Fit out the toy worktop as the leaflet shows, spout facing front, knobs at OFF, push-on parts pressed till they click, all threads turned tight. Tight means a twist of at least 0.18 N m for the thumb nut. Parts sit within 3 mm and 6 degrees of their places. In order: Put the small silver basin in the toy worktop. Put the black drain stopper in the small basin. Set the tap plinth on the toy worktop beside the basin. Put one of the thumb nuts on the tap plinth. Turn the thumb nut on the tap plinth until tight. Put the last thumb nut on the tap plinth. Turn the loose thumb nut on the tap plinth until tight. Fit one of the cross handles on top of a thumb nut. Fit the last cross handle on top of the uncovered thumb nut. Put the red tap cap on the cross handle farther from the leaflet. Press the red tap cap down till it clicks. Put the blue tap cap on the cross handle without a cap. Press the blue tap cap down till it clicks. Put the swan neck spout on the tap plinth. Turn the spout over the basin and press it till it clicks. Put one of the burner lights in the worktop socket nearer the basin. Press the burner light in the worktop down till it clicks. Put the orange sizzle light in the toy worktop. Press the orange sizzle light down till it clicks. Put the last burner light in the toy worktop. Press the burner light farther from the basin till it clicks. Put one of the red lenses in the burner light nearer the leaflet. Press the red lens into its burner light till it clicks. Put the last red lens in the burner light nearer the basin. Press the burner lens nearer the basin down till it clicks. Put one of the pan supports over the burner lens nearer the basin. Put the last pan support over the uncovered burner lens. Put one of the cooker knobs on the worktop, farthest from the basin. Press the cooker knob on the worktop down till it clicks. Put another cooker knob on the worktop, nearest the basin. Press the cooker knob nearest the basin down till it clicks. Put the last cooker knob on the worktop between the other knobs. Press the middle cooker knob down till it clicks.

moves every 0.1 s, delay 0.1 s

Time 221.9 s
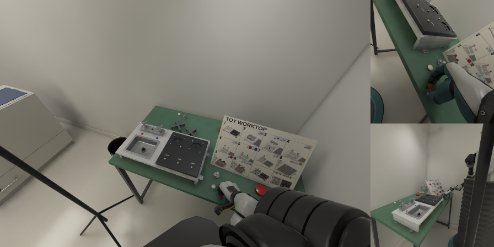C544 R545688313500600500479500598025t515528624i524567626m507567625r490540565l478539559e587611224 E470544

Rt500504500i500494500m500495500
Rt500506500i500494500m500494500
Rt500505500i500494500m500494500
Rt500504500i500494500m500495500
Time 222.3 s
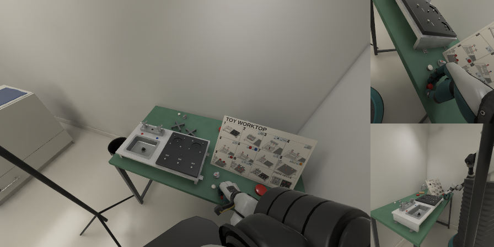C544 R545688313500600500479500598014t515532624i524561626m507561626r490540566l478539560e587611224 E470544

Rt500504500i500494500m500494500
Rt500500499i500495499m500500499
Rt500506498i499498498m500497498
Rt501511496i499497498m499496497r500500498l501500498
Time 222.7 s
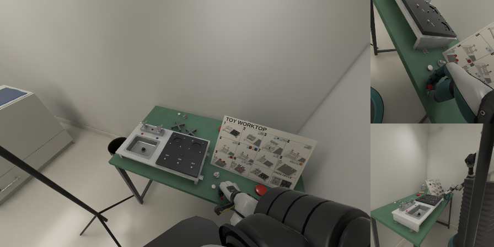C544 R545688313500600500479500598012t515531625i524557626m507559625r490540566l478539560e587611224 E470544

Rt501513497m499495498r500500497
R499497501t501509498l501500497
R499493500i499496499r500500497
R497483508500499500500r500500497l501500497
